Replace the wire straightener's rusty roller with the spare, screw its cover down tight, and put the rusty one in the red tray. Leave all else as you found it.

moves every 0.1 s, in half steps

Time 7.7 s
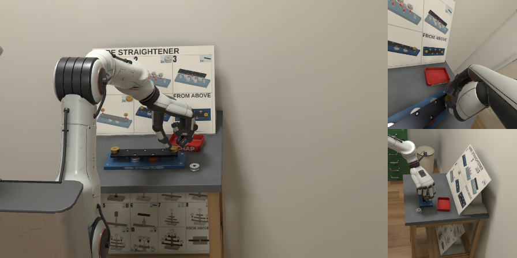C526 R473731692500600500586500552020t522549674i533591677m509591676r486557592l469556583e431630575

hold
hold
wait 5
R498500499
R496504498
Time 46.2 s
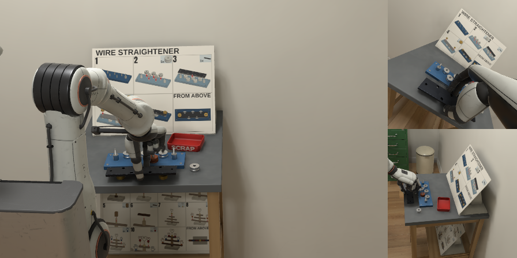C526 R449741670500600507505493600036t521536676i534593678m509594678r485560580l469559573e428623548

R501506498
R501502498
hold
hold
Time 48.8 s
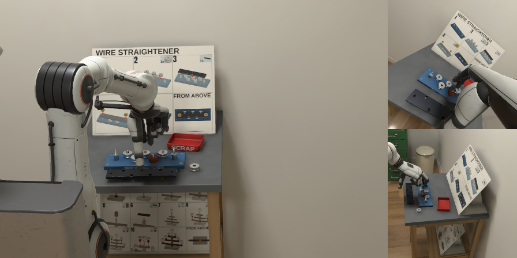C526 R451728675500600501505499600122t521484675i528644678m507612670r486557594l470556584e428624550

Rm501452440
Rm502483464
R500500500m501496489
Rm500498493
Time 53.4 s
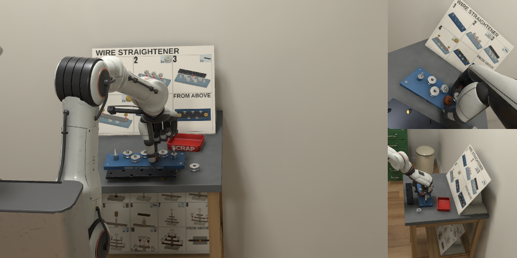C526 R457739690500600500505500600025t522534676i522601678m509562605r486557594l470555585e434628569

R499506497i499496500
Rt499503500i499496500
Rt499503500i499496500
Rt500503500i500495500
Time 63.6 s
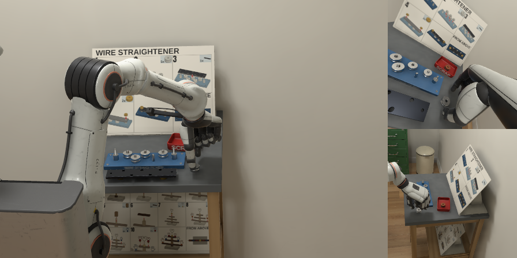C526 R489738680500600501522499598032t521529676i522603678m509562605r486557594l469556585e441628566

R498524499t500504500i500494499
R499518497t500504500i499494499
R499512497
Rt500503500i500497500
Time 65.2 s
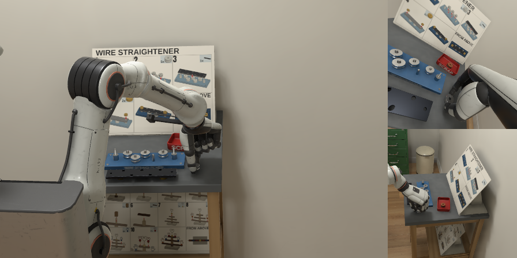C526 R489743680500600500522500598010t521543676i522588677m509561601r486557590l470557581e441629568

R498470499i501488497m500500495r499500496l501501497
R496448498r500500496l501501497
R488434501500498500500m500500496r500501496l500501497
R467440509500494500500m500500496r500501496l500500497
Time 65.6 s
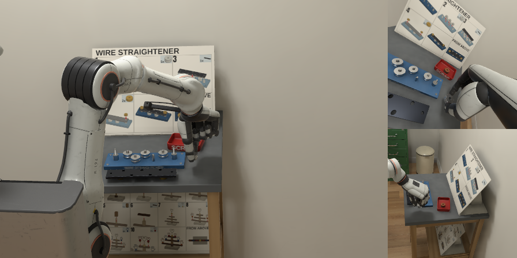C526 R488733680500600501522499598010t521543676i522588678m510561596r486557586l470558577e439627564

R444456516498490499500t502513497m500500496r500501496l500501497
R423478524498488499500m500500496r500501496l500501497
R412490527499486502500
R411498525499486502500m500502498r499502498l500501498
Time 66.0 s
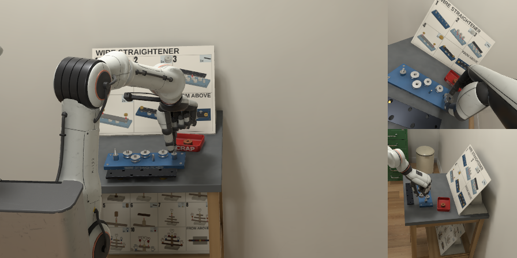C526 R470727686500600500512500599010t521543676i522588678m510562591r486559581l469559573e435626563

R418498524502488501500
R434504518502490501500
R456510510501492503500m499501499r500502499
R478514505
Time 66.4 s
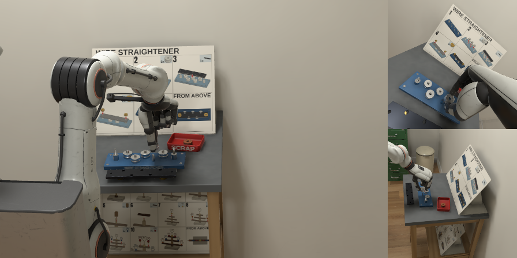C526 R457729690500600500505500600011t521543676i522589678m509564589r486561580l469560572e433627565

R494514499
R501510498
hold
hold
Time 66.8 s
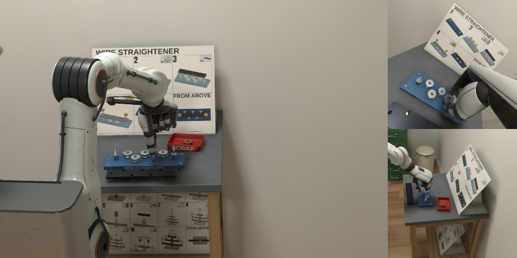C526 R457731690500600500505500600011t521543676i522589678m509564589r486561579l469560572e433627566

hold
hold
R501498498
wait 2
R500500496
R501504494
R501506494
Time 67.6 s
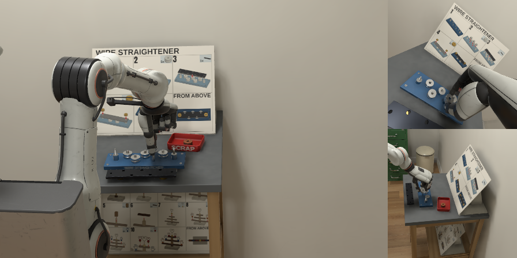C526 R457732690499600500505500600011t521543676i522589678m509564589r486561579l469560572e433627566

R500508496
R501508498
R500508500
R501506498
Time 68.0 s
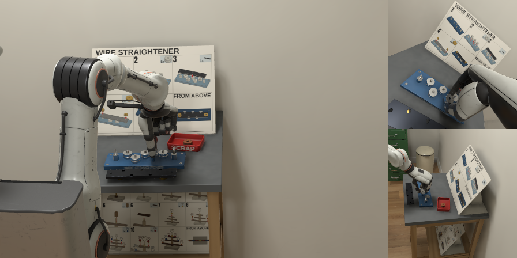C526 R457734690499600500505500600011t521543676i522589678m509564589r486561579l469560572e434627566

R499506497
R499508497
R499508497
R501508498
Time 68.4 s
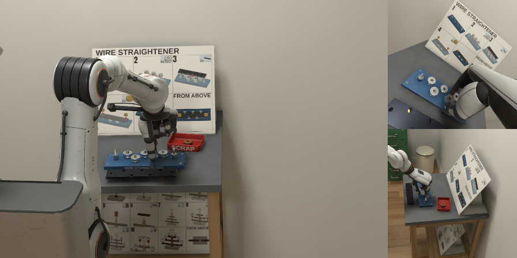C526 R457736689499600500505500600011t521543676i522589678m509564589r486561579l469560572e434627567

R501508498
R501508498
R501508498
R501508498
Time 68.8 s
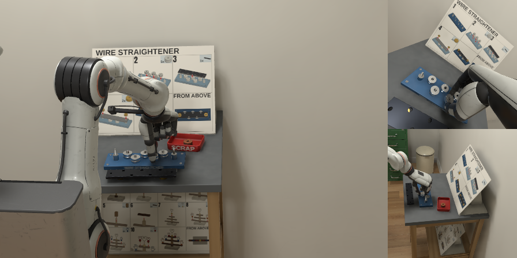C526 R457738689499600500505500600011t521543676i522589678m509564589r486561579l469560572e434628568

R499508497
R499504497
hold
hold
Rt501506498i501494498
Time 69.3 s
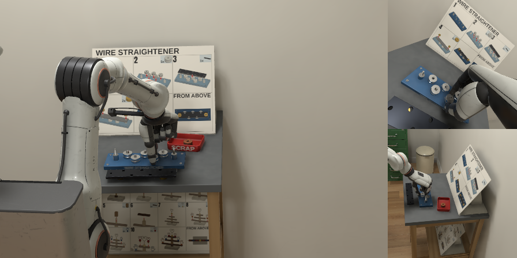C526 R457740689499600501505499600012t521543676i522589678m509564589r486561579l469560572e434628568

R500500500500498500500t500499500i500499500
Ri500501500
R501498498500502500500t500499500i500502500
R501486498t500499500i500502500
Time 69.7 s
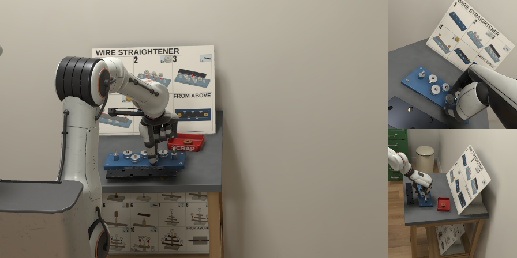C526 R457740689499600500505500600015t521541677i522591678m509564589r486561579l469560572e434628569

R499470497t500498500i499503500
R498452490503498499500t500492500i499508500m500498506r500497504l501497503
R495444482507498499500t500487500i499513500m500499506r500496505l500498504
R495454478509498500500i500511500m500498511r500497510l501497508
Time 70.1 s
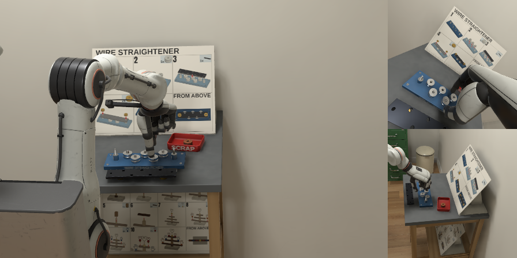C526 R456730687500600504504496600029t521531677i521601678m509563594r486558584l469557576e432626563

R492470479509498500500m500500506l500500505
R495488487504498500500m500500508r500499505l501500503
R498496495m500500503r500500503l500500502
R501500498m500500503r500500503l500500502
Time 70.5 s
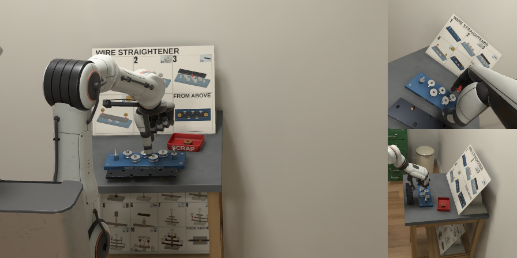C526 R455727685500600508503492600034t521528676i521605678m509562603r486557591l469557580e431625557

Rm500500503r500500503l500500502
Rl501500502
Rt500496501i501506501m500500507
Rt500483502i501520502m499502527
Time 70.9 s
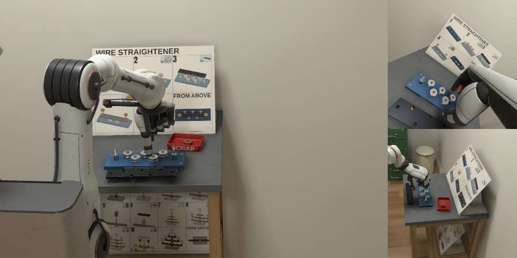C526 R455727685500600507503493600039t521525677i522609679m509561609r486557594l470556583e431625557

Rt500468501i506529501m497530558l500499501
Rt500464498i508533498m499572563
Rt500474497i509520498m501575541
Ri507513497m503555512l501500501
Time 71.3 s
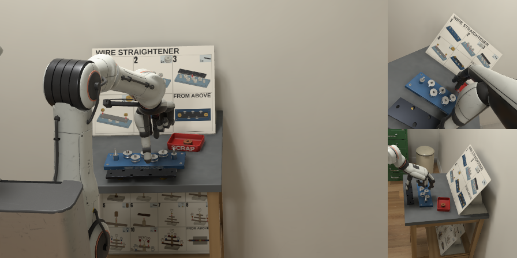C526 R455727685500600507503493600132t521486676i531645678m508633678r486557594l469555584e431625557

Rm502525500
Ri502503499
R499498497t500502501i500494501m500496500
R498498495t500508501i500487501m500488500
